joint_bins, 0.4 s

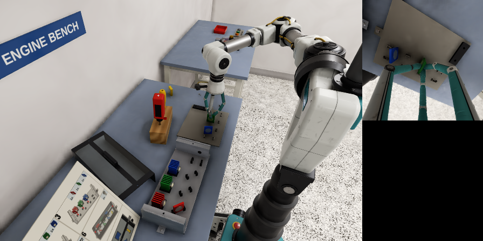R joints 79 72 -91 122 -100 82 -43, 367 -267 41, 0 0 -100, 8 -100 0, 2, tips 0 -10 198, 5 4 198, -5 4 198. Torso joints 391. Base. Camera 148 557 741, 32 -68 -66, -90 -43 2

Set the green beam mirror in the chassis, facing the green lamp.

140 123 139 135 143 146 130 0 128 128 128 129 127 128 128 127 128 128 128 128 128
